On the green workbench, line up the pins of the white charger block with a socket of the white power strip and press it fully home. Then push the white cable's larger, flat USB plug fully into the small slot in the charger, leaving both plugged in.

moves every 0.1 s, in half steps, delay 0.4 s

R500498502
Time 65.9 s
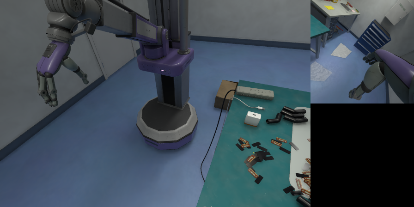C542 R430563340500600500449500414093t515490622i521603619m504605623r487605619l472601598e448524387

hold
Ri501500500r500493502l500498501
Ri502500500m501500500r500464501l501481507
Rm502500500r501442485l504457503
Rm502500500r503439464l509440482
Ri501500500r504461462l509452467
Rr503484472l507474470
Rr501497489l503492483
Rr500499495l502498495
R504500502500496500500t500504500i500497501m500496500r500499497l501499498
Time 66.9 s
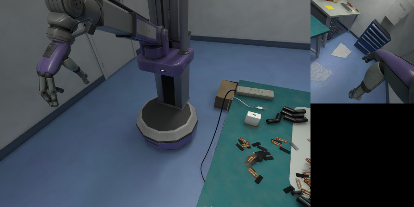C542 R430563340500600500449500414093t515490622i523603619m506605623r488548607l475559602e448524387

R514504499502492500500t500507500i500494502m500493500
R535514493506482503500t500510500i500491503m500490500
R555524487510470503500t500511500i500492502m500489500
R576532482512458505500t500511500i500491502m500489500
R592538482512450505500t500511500i500491501m500489500r500500499
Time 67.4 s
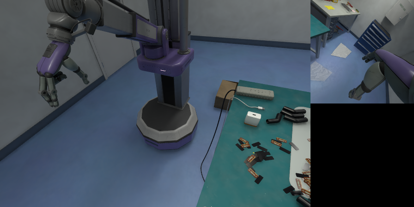C542 R431563340500600500450500414093t515491622i524603619m506604623r491532580l482532571e448524387

R598540482511446507500t500508500i500491501m500495500
R600540484509446507500t500501500m500495500
R599538488507446507500t500499500i500497500
R599536492506446504500t500499500
R599536494506446504500t500503500
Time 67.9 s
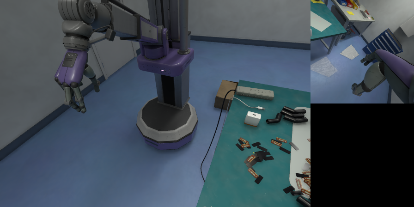C542 R446570337495600508476506403067t515507622i524589623m506588623r491531579l482532571e457528383

R599536496503444506500t500505500i500498500m500497500r500500498
R598536498501444506500t501515498i499492500m500492499r500499496l501500497
R596534502500446504500t500502500i500499500m500499500r500500499l500501500
R596532506500448504500t500497500i500502500m500503500
R598532508498446504500
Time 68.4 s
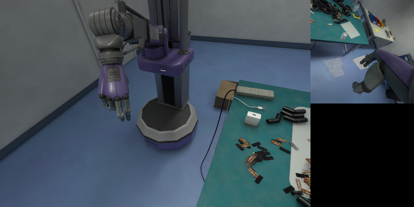C542 R470580334484598510521513403058t515510622i524583623m506583623r491532579l482532571e471535379

R597532510498446504500
R595530510498448504500i500501500
R593530514498448504500
R593530516498448502500
R595530518496446500500
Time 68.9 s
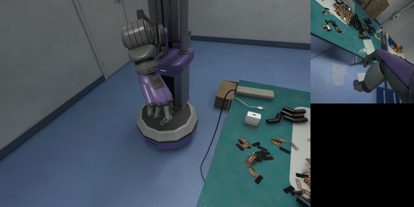C542 R495589334476597500563516424054t515513622i524582623m506582623r491532578l482533570e487543377

R595530520496446500500
R594530524498446500500
R592528526498446500500
R594528528500444500500
R592528528500444498500
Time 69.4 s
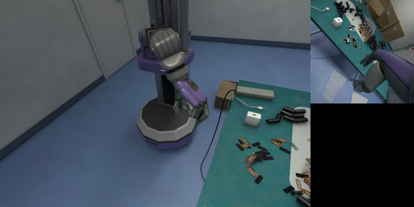C542 R516596337475596488587517455055t515512622i524583623m506583623r491532578l481533570e502550376

R592526530504444498500
R591526534506442497500
R591526536506440495500
R589524538507438493500
R591526542507438493500
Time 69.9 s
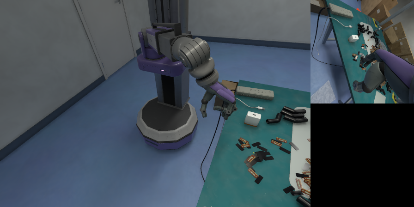C542 R543605343484596475598518505056t515512622i524583623m506583623r491532578l481533570e518556375

R591524544507438491500
R585522543511440491500
R575520539515442491500
R558514531515452493500
R538508521512466497500
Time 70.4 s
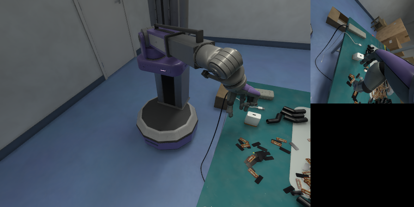C542 R567612353501597476583513554056t515512622i524583623m506583623r491532578l481533570e536563370

R519504512508482499500
hold
R500498502502498500500
hold
hold
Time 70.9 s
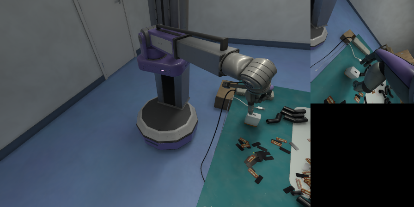C542 R584617362515598489552502585056t515512622i524583623m506583623r491532578l481533570e554569365

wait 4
R496496502
hold
hold
hold
R504508502t500502500i500499500m500498500
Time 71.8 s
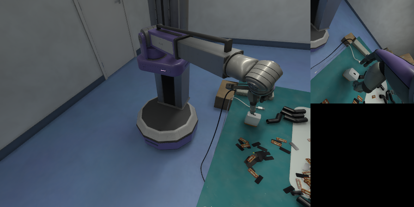C542 R585617363515599492549500587056t515512622i524583623m506583623r491532578l481533570e556569363

R510522505500502500500i500501500m500499500
R519544508t500513498i500494500m500493499r500499498l501500499
R523560508500502500500t499500500i500499500m500499500r500499500l501500501
R522564504t499500500i500497500m500498500
R516558501t501513497i499493499m500492498r500500498l501500499
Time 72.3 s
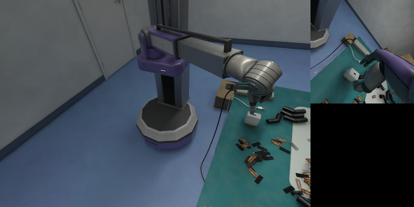C542 R585618363515599492549500587054t515513622i524582623m506582623r491532578l481533570e556570364

R508542501t500498500i500501500m501500500r500500499l500500501
R504526500t500502500i500498500m500498500l500500501
R500510500t500492501i501503500m500504501
R500502500t500496501
hold
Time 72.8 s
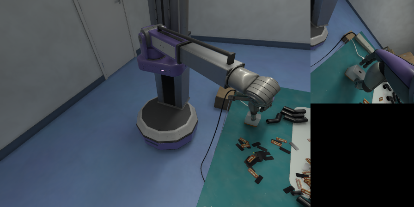C542 R590632364515599492550500587037t515523621i523576623m506575622r491531578l482532569e560582364

hold
Rt500501500i500498500m500499500
Rt500505500i500495500m500496500
hold
Rt500504500i500495500m500496500
Rt500504500i500496500m500496500
Ri500496500m500496500
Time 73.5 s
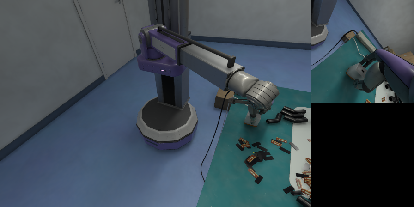C542 R591635363515599491550500586047t515517622i524579623m506578623r491531578l482532570e561585364

Rt500504500i500496500m500496500
Rt500504500i500496500m500496500
Rt500504500i500496500m500496500
Rt499500500i500498500m500496500
Rt500506498m500498499l501500500
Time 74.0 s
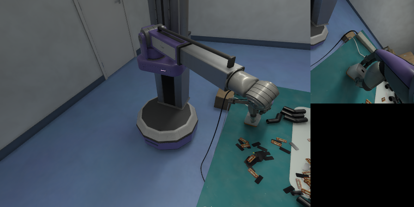C542 R591635363515599491550500586034t515523622i524571623m506572623r491531578l482532570e561585364

Rt502518494i499493498m500493497r500499496l501500497
Rt503528489i498488497m500489495l502499496
Rt503528489i498486496m499487495r500499496
Ri498485497m499486495r500499496l502500496
Rt503526490r500499496l501499496
Rr500499496l501499496
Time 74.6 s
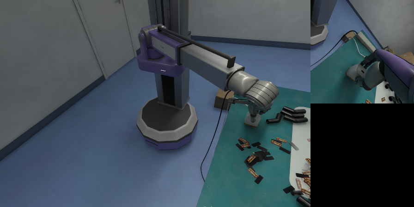C542 R591635363515599491550500586028t515525622i524568623m506568623r491531578l482532570e561585364

Rr500499496l501499496
Ri498486496r500499496
Rr500499496l501500497
R498494502m500487495r500499496
R500484502
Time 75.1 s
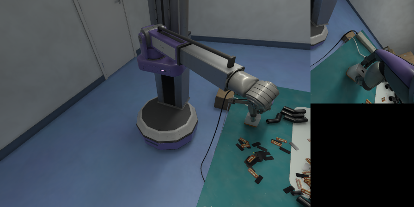C542 R591635363515599491550500586025t515527621i524568623m506568622r492530572l483531563e561585364

R502466504r500500497l500501499
R503446508
R506436519
R513436531r500500497
R526448550502498498500
R536468569502496498500
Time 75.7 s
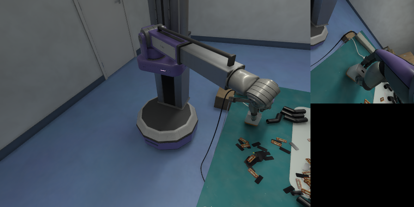C542 R591632364515599491550500586025t515527622i523567623m506568622r492528567l484530558e561582365

R543486586502494500500
R548496594500492500500
R552498599500492498500
R552500597502492498500
R548500592
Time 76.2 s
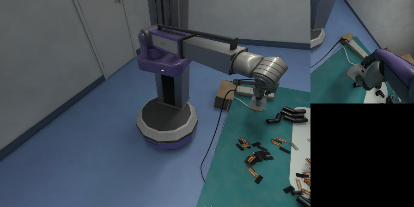C542 R596619373515599492549499587025t515527622i523567623m506568622r492528565l483531557e565572373

R543500584502494500500
R532500567
R522498546502496498500
R510498525
hold
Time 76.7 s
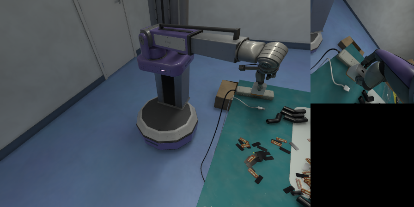C542 R608619397516599494544499590025t515527622i523567623m506568622r492528565l483531557e575572393

R500498502
hold
hold
hold
hold
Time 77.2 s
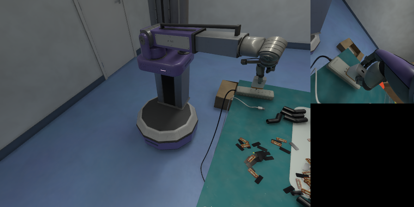C542 R613620408516599495541498591025t515527622i523567623m506568622r492528565l483531557e580572402

hold
R495500508
R493502513
R488506521498500500500
R486510525498500502500
R488514521
R491520513
R496526506
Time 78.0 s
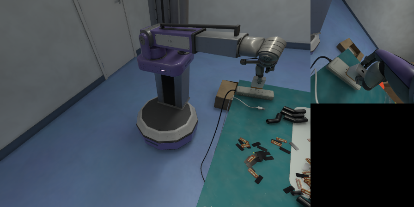C542 R613620408516599495541498591025t515527622i523567623m506568622r492528565l483531557e579573403

R498526502
R498524500
R498522500
R500520500
R500522500
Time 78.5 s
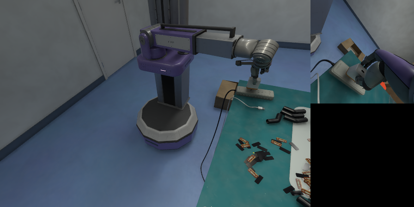C542 R610625413516599494542499591025t515527622i523567623m506568622r492528565l483531557e577576407

R500524498
hold
R500512498
R498500500
R498494500
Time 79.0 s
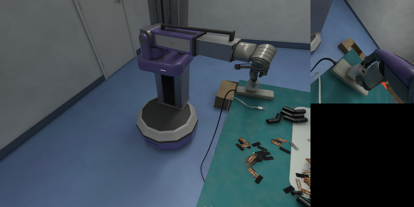C542 R611628413516599494541499591025t514527621i523567623m506567622r492528565l483531557e577580407

R498490500
hold
R498492502
hold
hold
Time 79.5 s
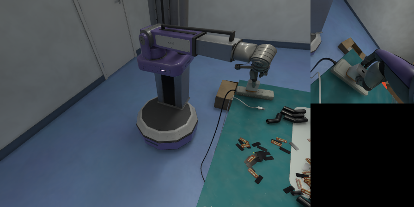C542 R611628412516599494541499591025t515527621i523567623m506567622r492528565l483531557e577579407

hold
hold
hold
R498500500t502521493i499490498m499490497r500501499
R498502500t501507498i500497499m500497499r500500499
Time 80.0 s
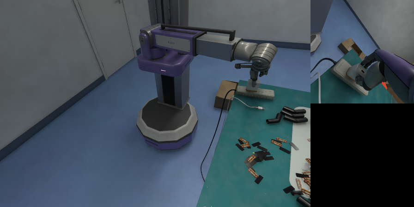C542 R611627413516599494541499591025t515527621i523567623m506567622r492528565l483531557e577579407

Rt500499500i500501500m500501500r500499500l500499500
Rr500499500l500500499
Rt500499500l500501500
R498496502i500501500m500501500l500501500
R498490502t500497500i500503500m500503500r500501500
R498480502t500492500i500507500m500507500r500500503l500499504
R498464500t500490500i500510500m500510500r499502507l500500504
R498452500t500489500i500512500m500511500l500500507
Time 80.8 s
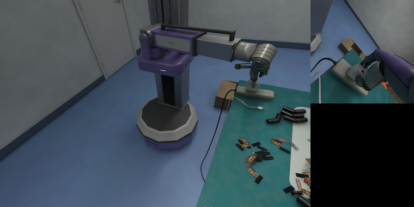C542 R611628412516599494541499591030t515525622i524569623m506569623r492527565l483531556e577579407

R496456500t500492500i500510500m500509500r499501505l500500507
R496470502t500495500i500505500r500502506l500501509
R498484502
Rr500501503l500502505
Rr500501501l500501502
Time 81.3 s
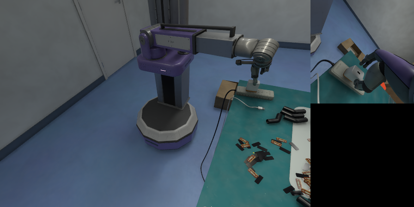C542 R610622412516599494541499591050t515515622i524580623m506580623r492529571l483531561e577574407

Rl500501502
hold
Rt500499500i500501500m500499500
R498498500t500495501i498506500m499489498
Rt500488501i495512498m498474490
Rt500483500i494516496m499461476
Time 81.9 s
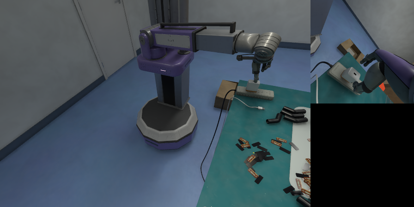C542 R610618413516599494542499591059t515510622i524585623m506585623r492532578l482532570e577571407

Rt500485499i494513496m501464469
Rm501480480
hold
Rm500497493
hold
R498498498t501505500i500497501
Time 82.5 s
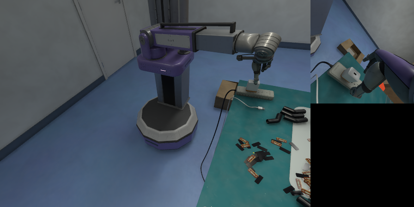C542 R610618413516599494541499591064t515494622i518601620m505546601r492532578l482532570e577571407

R499500492t500508500i499494502
R498502478502500502500t500511500i499491502
R499504464501500506500t500510499i500490502
R500504450503500508500t500510493i500491499
R501504442503500508500t500511487i500492494
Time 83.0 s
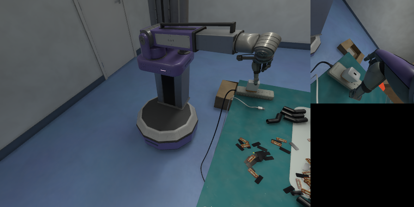C542 R610618412516599494541499591063t515492622i516603619m506537587r492532578l482532570e577571407

R499508438503500510500t500509487i500491489
R499512438503502510500i501490486
R499520442503502508500t501506496i501496493
R499528446503502508500i501496494
R500536454503500508500t500502500i500498500
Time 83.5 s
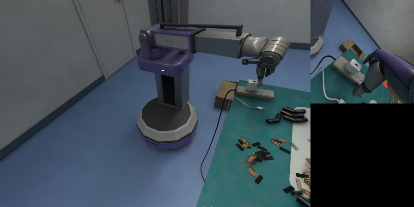C542 R610619403511599496541499591039t515509616i515589619m506537587r492532578l482532570e580571397

R499536460501500506500t500507499i501492498m501498497r500499497l500499498
R499530470502500504500t500501499i500498499m501500500r500499500l500500501
R498520482t500504499i500496499m500499499r500499499l501500500
R499510492500500502500t501498499i500502499m500501502r500500501l500501502
hold
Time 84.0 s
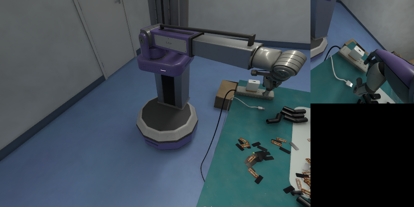C542 R611625389503600500542499591025t516517607i516579606m506537587r492532578l482532570e585576382

R500500500t500498500
hold
hold
hold
hold
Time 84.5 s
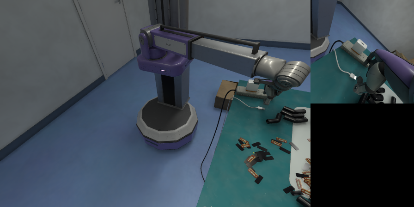C542 R611630384500600500542500591022t517520606i517576605m506536586r492531578l482532570e586581377

hold
R498504502t500503499i500497500
R498514502t501504498i501495500
R500528500t501504498
R500540500t501504499i501495500
R500544502t500503500i500498500
R500544502t500504499i500496499m500499499r500500498l501500499
R500540502t500499500i500499500m499500500r500500499l501500500
R500536500t500502500i500498500
